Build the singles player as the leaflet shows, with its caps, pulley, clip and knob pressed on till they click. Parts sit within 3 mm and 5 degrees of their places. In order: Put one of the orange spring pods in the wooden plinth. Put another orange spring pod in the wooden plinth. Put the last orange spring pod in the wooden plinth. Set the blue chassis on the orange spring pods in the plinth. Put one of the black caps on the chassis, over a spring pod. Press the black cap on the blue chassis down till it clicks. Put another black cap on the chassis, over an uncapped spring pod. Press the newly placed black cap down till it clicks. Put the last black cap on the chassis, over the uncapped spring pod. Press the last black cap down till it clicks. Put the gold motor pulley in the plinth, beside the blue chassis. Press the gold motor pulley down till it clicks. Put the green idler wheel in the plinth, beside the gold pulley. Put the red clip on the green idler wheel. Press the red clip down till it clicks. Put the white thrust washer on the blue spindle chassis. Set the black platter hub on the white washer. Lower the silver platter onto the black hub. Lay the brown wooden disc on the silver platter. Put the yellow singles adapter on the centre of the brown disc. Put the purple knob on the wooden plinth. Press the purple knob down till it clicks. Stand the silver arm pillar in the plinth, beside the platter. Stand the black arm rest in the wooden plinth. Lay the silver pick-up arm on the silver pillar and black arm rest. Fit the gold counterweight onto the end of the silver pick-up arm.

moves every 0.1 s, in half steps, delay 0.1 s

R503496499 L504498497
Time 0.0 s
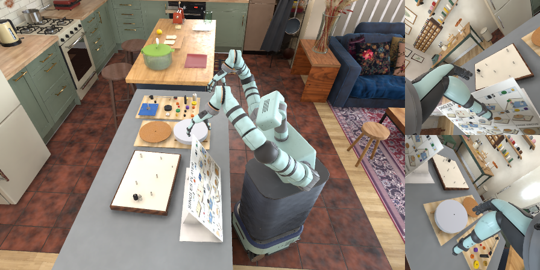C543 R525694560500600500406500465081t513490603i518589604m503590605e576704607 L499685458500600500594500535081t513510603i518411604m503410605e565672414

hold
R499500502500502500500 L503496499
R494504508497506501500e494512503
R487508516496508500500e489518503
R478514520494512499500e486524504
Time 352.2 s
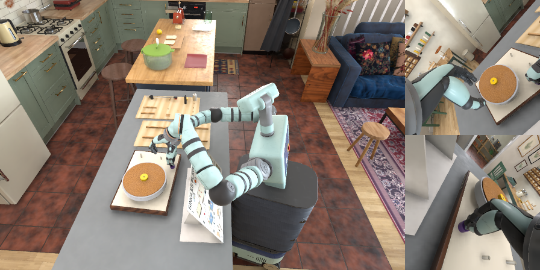C543 R462755469499600501455501411000t513536604i519541605m505541605e521726541 L460692431500600501599500488043t512488604i520433605m506433605e520680373

R509448534499520502500t501509497i499495499
R517456566499530502500t501501499i500502501m500503500 L510492503
R520478590499536502500t500487500i502514501m501516501
R519494601498536499500t500478501i501522500m501523501
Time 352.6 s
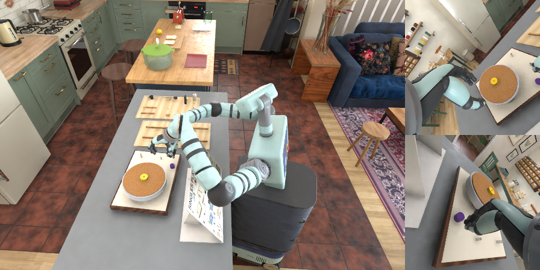C543 R464748480498600501440500420000t513535604i520543606m505543605e522722550 L459692431500600501599500488043t512488604i520433605m506433605e521680373

R515500603499536497500t500479501m500521501
R513498602501538498500i499513499m499512500
R516498602500538500500
R519496601500538500500
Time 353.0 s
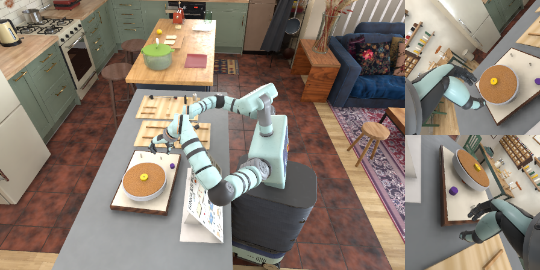C543 R467748502499600501420499440038t513514605i520564606m505566606e529721570 L459692431500600501599500488043t512488604i520433605m506433605e521680372

R518496603501536498500i500501500
R517496604499536497500
R515498603498538499500
R516498602500538500500
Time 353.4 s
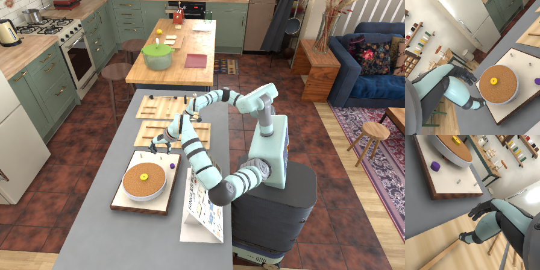C543 R470748525499600500406499465041t513513605i520566605m505566606e540719585 L459692431500600501599500488043t512488604i520433605m506433605e521680372

R517498600501538498500
R517498600501538498500
R516496602500536500500
R516496602500536500500
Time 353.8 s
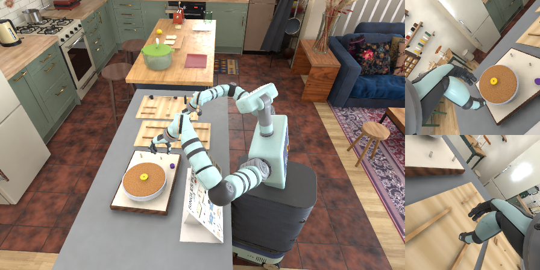C543 R473748547499600500400499494041t513513605i520566605m505566606e551717596 L459692431500600501599500488043t512488604i520433605m506433605e521680372

R517498600500538500500
R517498600500538500500
R517496600501538498500
R517496600503538499500
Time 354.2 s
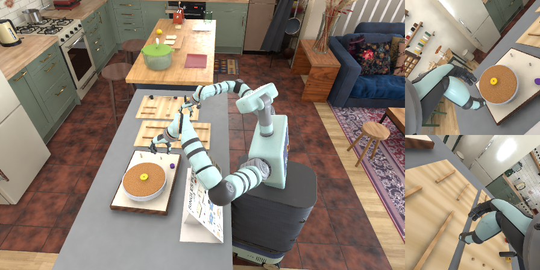C543 R477748569499600500403499522041t513513605i520566605m505566606e562714603 L459692431500600501599500488043t512488604i520433605m506433605e521680372

R515498599502536501500
R515498599500536500500
R517496600500538500500
R517496600502538501500
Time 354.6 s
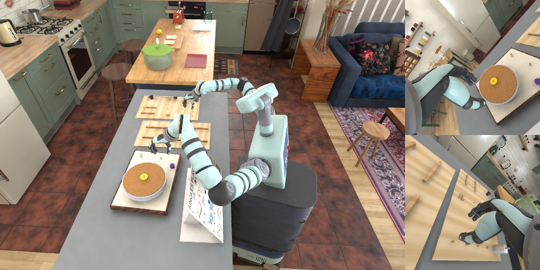C543 R480748592499600500413500549041t513513605i520566605m505566606e570713606 L459692431500600501599500488043t512488604i520433605m506433605e521680372

R518498598502538501500
R516498597500538500500
R515496599500536500500
R516496597502536501500
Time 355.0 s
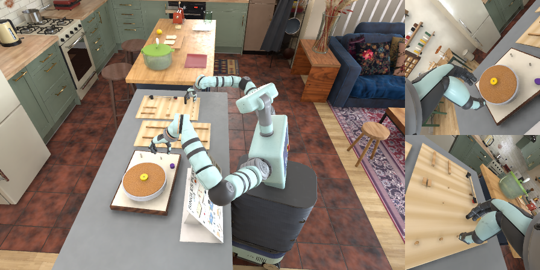C543 R483748614499600499431500572041t513513605i520566605m505566606e574712607 L459692432500600501599500488043t512488604i520433605m506433605e521680372

R516498593502536501500e488498496
R514496585502532501500
R512496575502528501500
R511498560502524501500
